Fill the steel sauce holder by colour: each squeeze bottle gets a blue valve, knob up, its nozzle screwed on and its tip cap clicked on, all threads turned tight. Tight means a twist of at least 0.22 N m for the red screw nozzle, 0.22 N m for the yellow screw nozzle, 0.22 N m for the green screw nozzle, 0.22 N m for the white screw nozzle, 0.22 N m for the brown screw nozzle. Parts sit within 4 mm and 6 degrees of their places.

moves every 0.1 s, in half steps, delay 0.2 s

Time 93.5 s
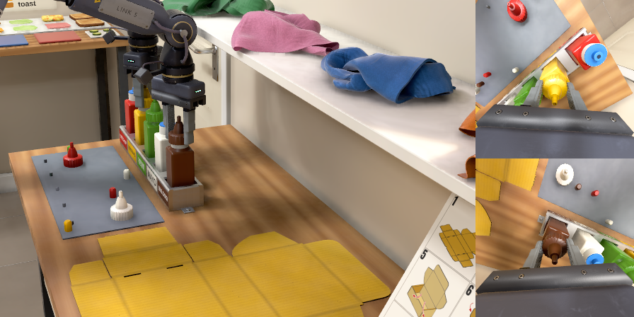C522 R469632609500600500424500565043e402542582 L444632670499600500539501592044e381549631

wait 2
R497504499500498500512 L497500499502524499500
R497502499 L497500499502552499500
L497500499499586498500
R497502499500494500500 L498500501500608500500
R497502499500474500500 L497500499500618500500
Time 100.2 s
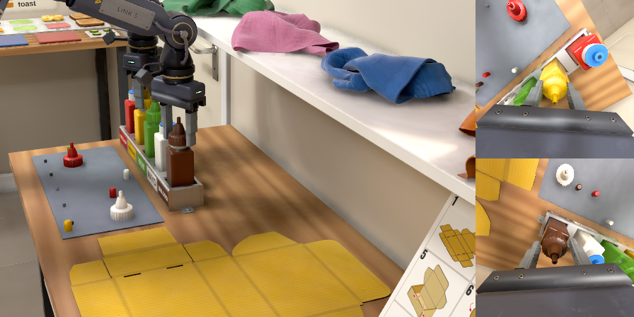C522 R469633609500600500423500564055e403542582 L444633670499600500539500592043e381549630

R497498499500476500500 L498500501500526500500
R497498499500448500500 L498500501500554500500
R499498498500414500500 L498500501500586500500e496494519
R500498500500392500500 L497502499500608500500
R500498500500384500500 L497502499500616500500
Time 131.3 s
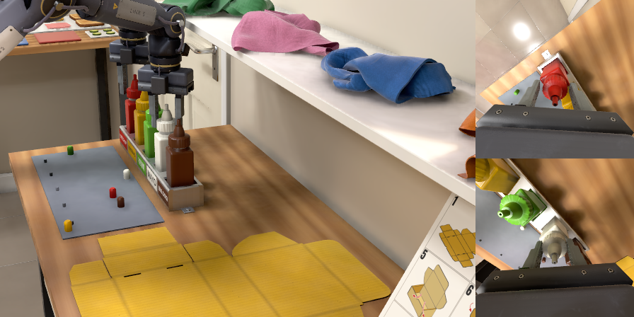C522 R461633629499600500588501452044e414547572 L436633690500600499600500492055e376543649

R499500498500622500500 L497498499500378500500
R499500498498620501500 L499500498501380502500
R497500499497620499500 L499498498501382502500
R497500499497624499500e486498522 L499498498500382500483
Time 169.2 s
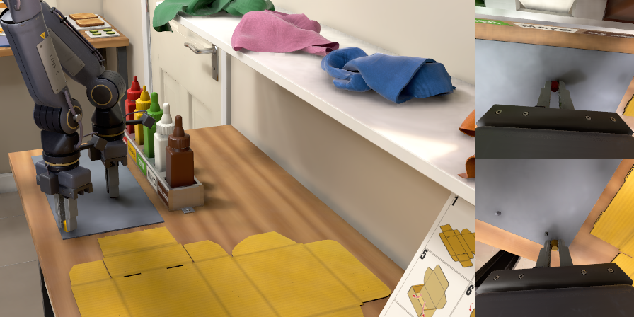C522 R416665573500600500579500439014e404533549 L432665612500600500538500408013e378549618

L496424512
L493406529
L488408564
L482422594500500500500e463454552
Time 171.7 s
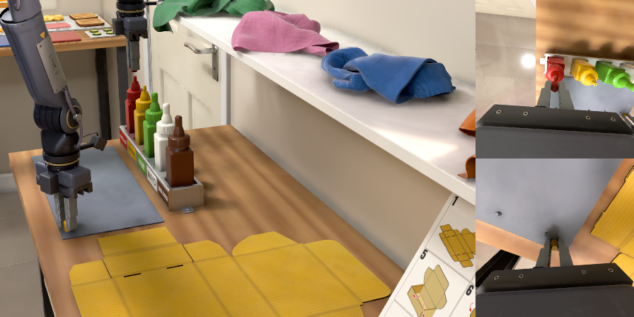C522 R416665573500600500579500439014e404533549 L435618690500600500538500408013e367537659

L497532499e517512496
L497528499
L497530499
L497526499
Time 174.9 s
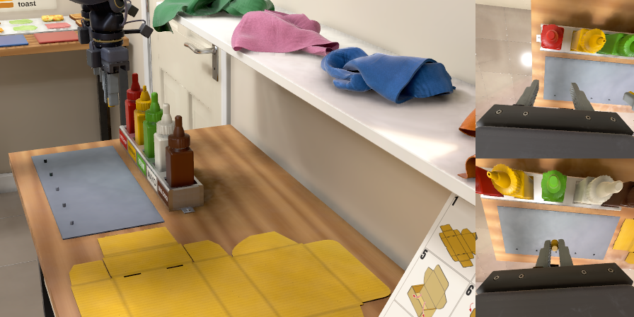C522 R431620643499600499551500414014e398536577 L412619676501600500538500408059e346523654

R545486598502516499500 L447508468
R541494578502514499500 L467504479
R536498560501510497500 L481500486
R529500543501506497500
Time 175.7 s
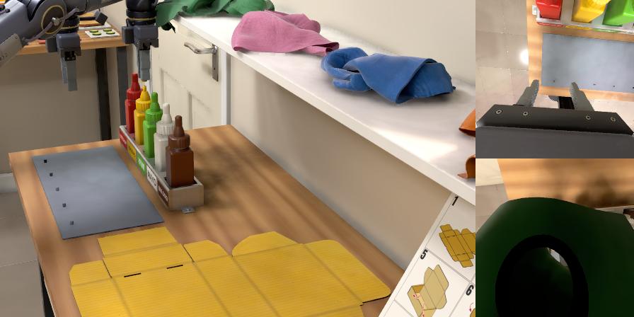C522 R444616671499600499538500407014e401565605 L400621669500600500538500408059e336519653

hold
hold
hold
hold
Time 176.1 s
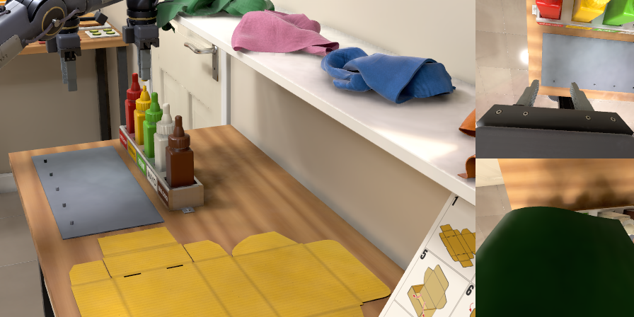C522 R444616671499600500538500407014e401565606 L400621669500600500538500408059e336519653

hold
R498498494 L499498496
hold
R498498494
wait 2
R497510495
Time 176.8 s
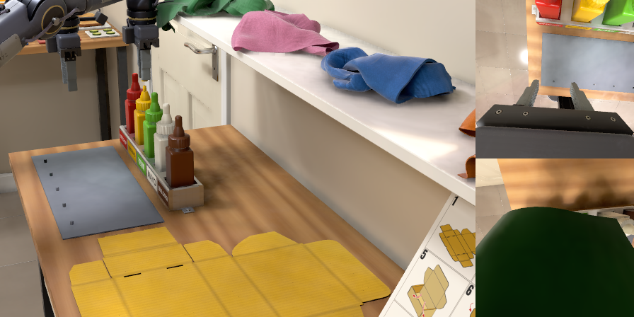C522 R444616670499600500538500407014e401564605 L400621668500600500538500408059e336519653

R497524495
R497532495502500499500
R498534497
R499530496
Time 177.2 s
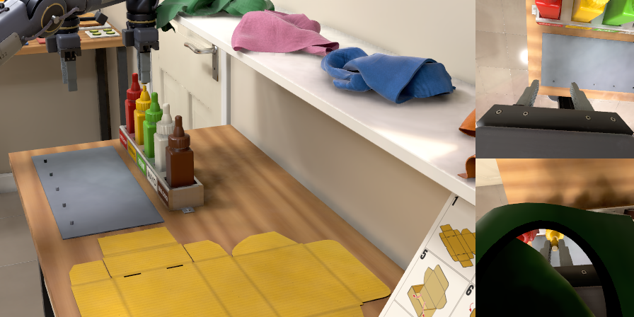C522 R444620670500600500538500408014e402562604 L400621668500600500538500408059e336519653

R498528497
R498528497
hold
R498516497
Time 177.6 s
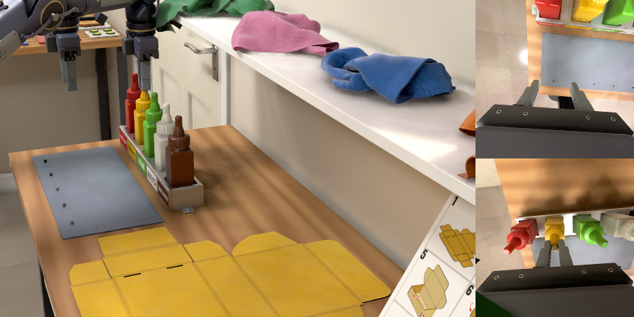C522 R444623670501600501538501407014e402562603 L400621668500600500538500408059e336519653

R498502497
R498490497
R498478497 L498496497
R497476495
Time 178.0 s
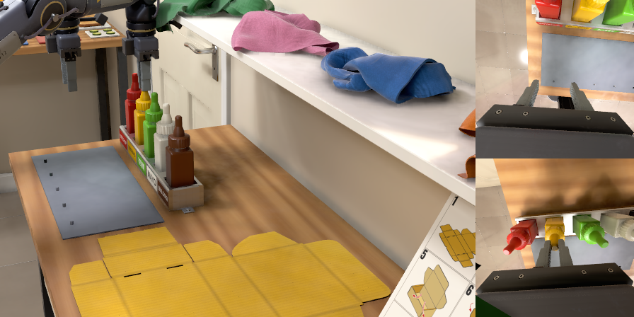C522 R444623670500600500538500407014e402562603 L400622669500600500538500408059e336519653

hold
hold
hold
hold
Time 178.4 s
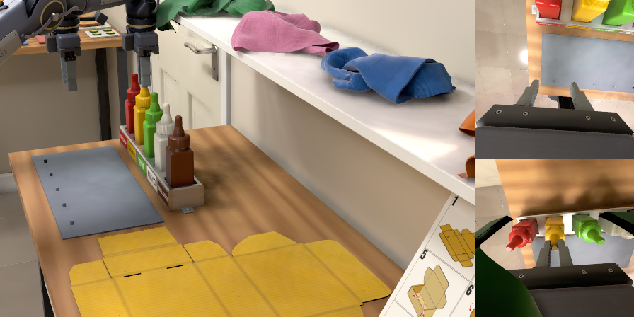C522 R444620670500600500538500408014e402562603 L400621668500600500538500408059e336519653

R498506497
R498516497500500500514
R498514497
R498506497
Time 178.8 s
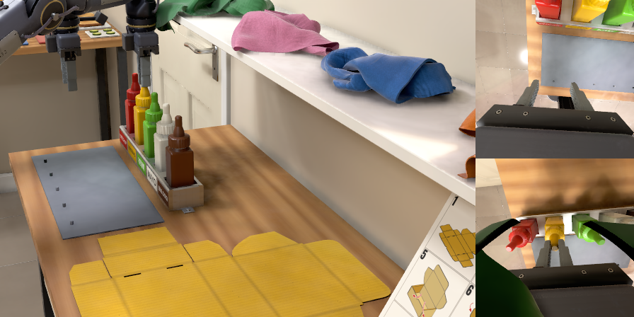C522 R444622670500600500538500408014e402562603 L400621668500600500538500408059e336519653

hold
hold
hold
hold
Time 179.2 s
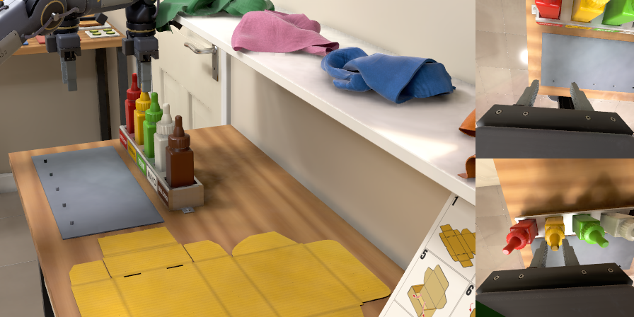C522 R444623670500600500538500408028e402562603 L400621668500600500538500408059e336519653

hold
R499494498
R498478497
R494462495500500500532
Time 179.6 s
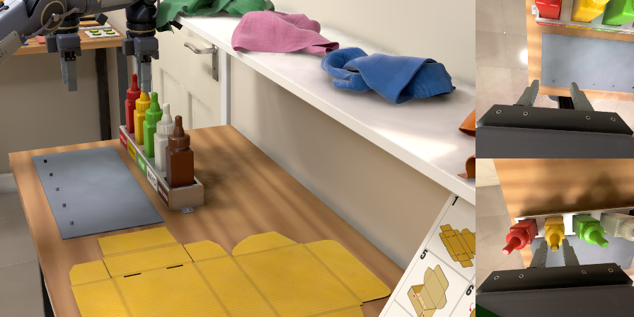C522 R444623670500600500538500407028e402562603 L400621668500600500538500408059e336519653

R470458481
R442468465
R427480443
R424494424e476408419
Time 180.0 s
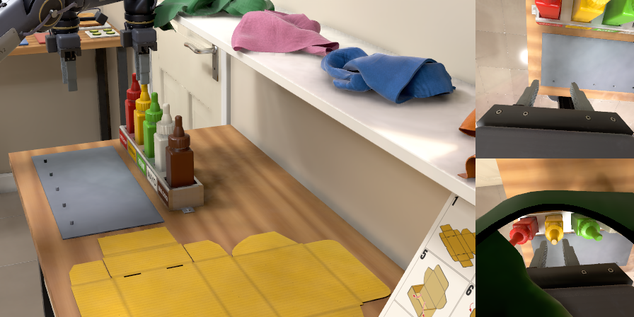C522 R438616666500600500538500407049e399552598 L400621668500600500538500408059e336519653

R429506406e478418411
R437516390e479428405
R453520385
R462520391498500501500
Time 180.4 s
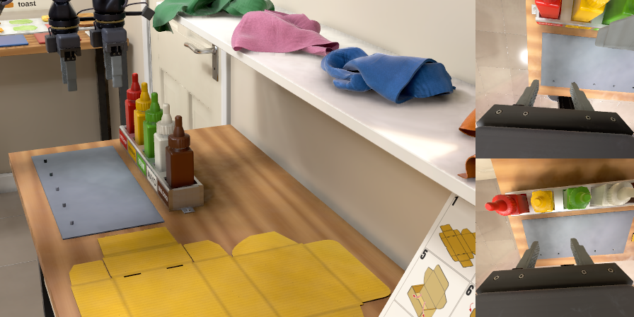C522 R424617648501600501538500407060e394534579 L400621668500600500538500408059e336519653

R469518405
R477514431
R487508456
hold
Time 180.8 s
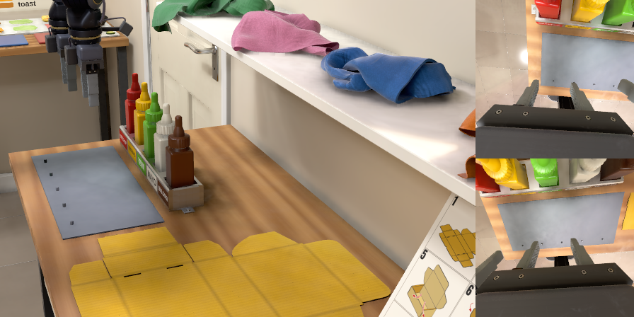C522 R418620629500600501538500407060e390526564 L400621668500600500538500408059e336519653

hold
R497500499
hold
hold
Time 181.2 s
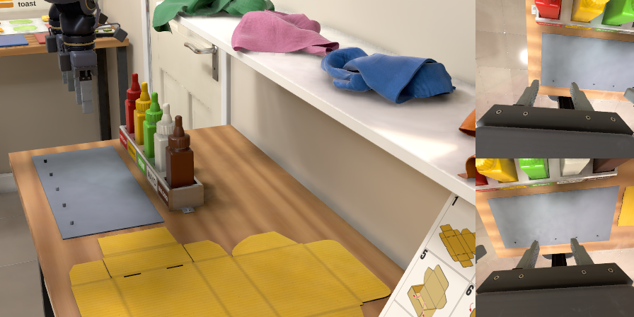C522 R417621627500600500538500407060e390526563 L400621668500600500538500408059e336519653

hold
hold
hold
hold
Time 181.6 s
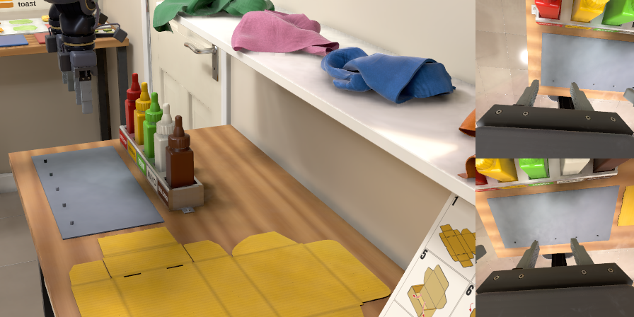C522 R417621627500600500538500407060e390526563 L400621668500600500538500408059e336519653

hold
hold
hold
hold
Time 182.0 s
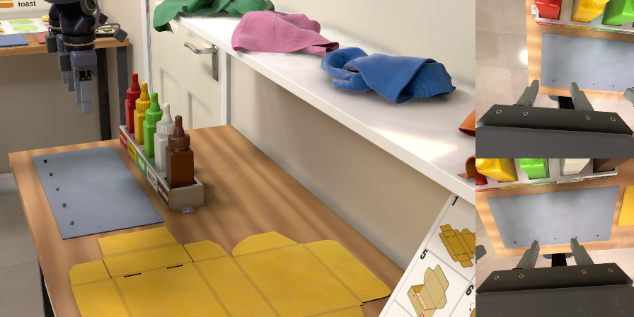C522 R417621627500600500538500407060e390526563 L400621668500600500538500408059e336519653

hold
hold
hold
hold
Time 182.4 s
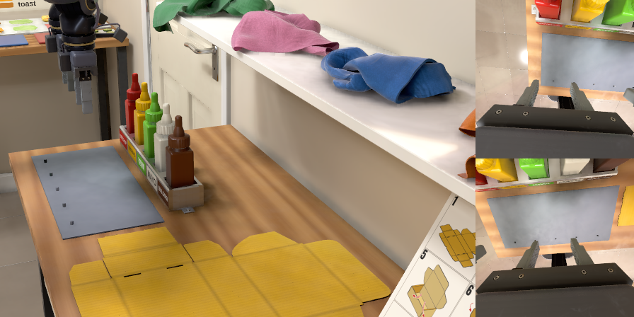C522 R417621627500600500538500407060e390526563 L400621668500600500538500408059e336519653

done
